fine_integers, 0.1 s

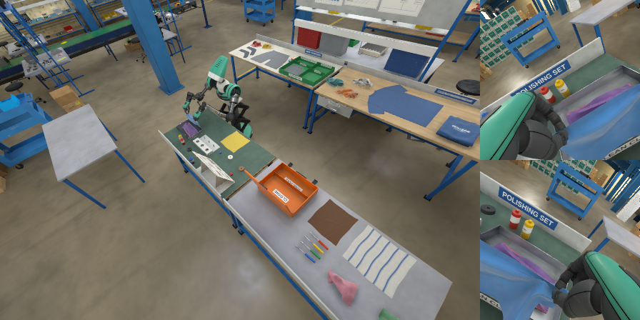R 578 -101 167, 14 18 -97, 99 3 14, 0, tips 16 46 122, 16 62 124, 6 45 62, -10 43 56, -22 42 51. L 584 98 168, 13 -18 -98, -99 4 -14, 0, tips 16 -44 122, 16 -58 124, 7 -45 62, -10 -43 56, -22 -42 51. Base. Camera 1298 1946 1656, -35 -53 -78, -74 66 -12
57805,-10144,16683,-21416,-22380,-3469,0,1591,4575,12229,1579,6171,12403,645,4481,6246,-1007,4336,5581,-2185,4163,5111,58356,9802,16756,21323,-22442,3383,0,1556,-4419,12183,1593,-5840,12392,656,-4476,6241,-1006,-4285,5589,-2183,-4160,5103,0,0,0

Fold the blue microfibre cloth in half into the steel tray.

59265,-10130,15771,-21345,-22290,-3261,0,1618,4799,12138,1631,5926,12361,642,4461,6315,-1036,4289,5585,-2123,4083,5145,59757,9809,15748,21273,-22356,3194,0,1729,-5569,11707,1855,-4415,11828,651,-4482,6290,-1000,-4246,5586,-2128,-4097,5129,-1,-13,-1
